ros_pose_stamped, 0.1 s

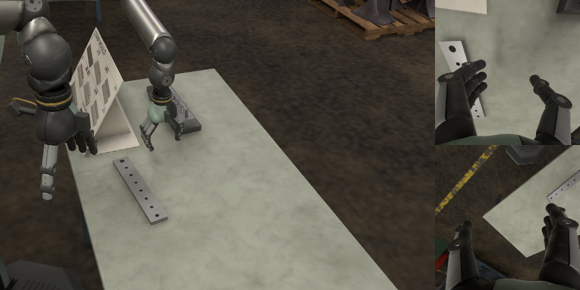R 487 -274 417, 0 0 -100, 0 100 0, 126, tips 0 -75 145, 23 74 147, 0 74 147, -23 74 147. L 508 288 87, 0 0 -100, 82 58 0, 79, tips 0 51 145, 23 -46 147, 0 -46 146, -23 -46 147. Base. Camera 864 -901 1008, -12 79 -60, 98 19 6
right_pose: {position: {x: 0.4868, y: -0.2735, z: 0.4169}, orientation: {x: 0.000, y: -1.000, z: 0.000, w: 0.001}}
right_gripper: {position: 0.1261}
right_thumb: {thumb_x: 0.0000, thumb_y: -0.0753, thumb_z: 0.1451}
right_index: {index_x: 0.0230, index_y: 0.0737, index_z: 0.1467}
right_middle: {middle_x: 0.0000, middle_y: 0.0737, middle_z: 0.1467}
right_ring: {ring_x: -0.0230, ring_y: 0.0737, ring_z: 0.1467}
left_pose: {position: {x: 0.5084, y: 0.2880, z: 0.0871}, orientation: {x: 0.460, y: 0.888, z: 0.000, w: 0.002}}
left_gripper: {position: 0.0786}
left_thumb: {thumb_x: 0.0000, thumb_y: 0.0505, thumb_z: 0.1453}
left_index: {index_x: 0.0230, index_y: -0.0456, index_z: 0.1467}
left_middle: {middle_x: 0.0000, middle_y: -0.0458, middle_z: 0.1464}
left_ring: {ring_x: -0.0230, ring_y: -0.0460, ring_z: 0.1465}
base: {forward: 0.0000, left: 0.0000, turn_left: 0.000}

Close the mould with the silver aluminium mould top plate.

right_pose: {position: {x: 0.4869, y: -0.2736, z: 0.4170}, orientation: {x: 0.000, y: -1.000, z: 0.000, w: 0.001}}
left_pose: {position: {x: 0.4977, y: 0.2369, z: 0.0823}, orientation: {x: 0.447, y: 0.895, z: 0.000, w: 0.002}}
left_gripper: {position: 0.0798}
left_thumb: {thumb_x: 0.0000, thumb_y: 0.0512, thumb_z: 0.1453}
left_index: {index_x: 0.0230, index_y: -0.0450, index_z: 0.1468}
left_middle: {middle_x: 0.0000, middle_y: -0.0450, middle_z: 0.1464}
left_ring: {ring_x: -0.0230, ring_y: -0.0451, ring_z: 0.1465}
base: {forward: -0.0001, left: -0.0001, turn_left: 0.000}
